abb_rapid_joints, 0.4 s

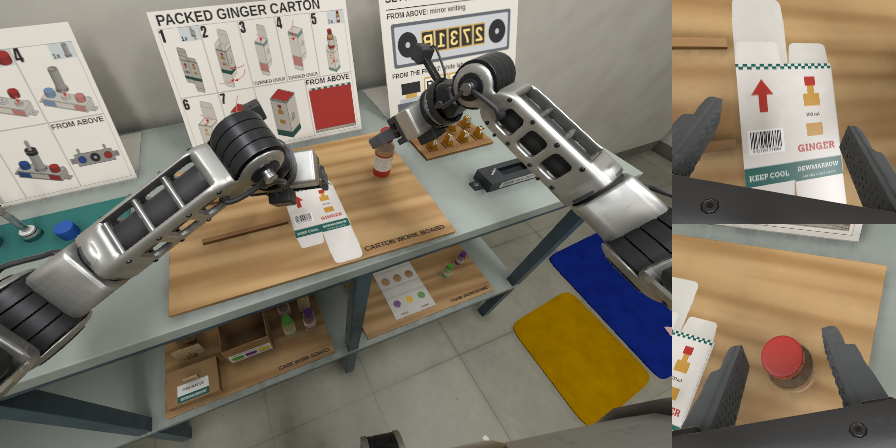R joints 46 38 -36 92 -122 67 -5, 594 -189 114, 56 39 -73, 58 -81 1, 56. L joints 49 16 -58 104 -153 88 59, 501 -2 88, 54 -20 -82, -14 -98 15, 89. Torso joints 445. Base. Head -9 51. Camera 115 -12 452, 62 -10 -78, -16 -99 0
T_ROB_R: MoveAbsJ [45.7,38.3,-36.4,91.6,-121.6,66.7,-5.1], vmax, fine, tool0;
T_ROB_R: g_MoveTo 55.5;
T_ROB_L: MoveAbsJ [49.1,15.6,-58.1,103.9,-152.6,88.3,58.9], vmax, fine, tool0;
T_ROB_L: g_MoveTo 88.6;
Set_torso [444.8];
Set_base [0.0,0.0,0.0];
Set_head [-9.0,50.9];

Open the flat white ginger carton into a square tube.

T_ROB_R: MoveAbsJ [46.5,41.5,-34.5,96.2,-118.9,70.3,-3.5], vmax, fine, tool0;
T_ROB_L: MoveAbsJ [52.3,14.1,-61.3,102.2,-152.4,91.2,66.6], vmax, fine, tool0;
T_ROB_L: g_MoveTo 90.8;
Set_base [-0.1,0.0,0.0];
Set_head [-8.9,50.8];
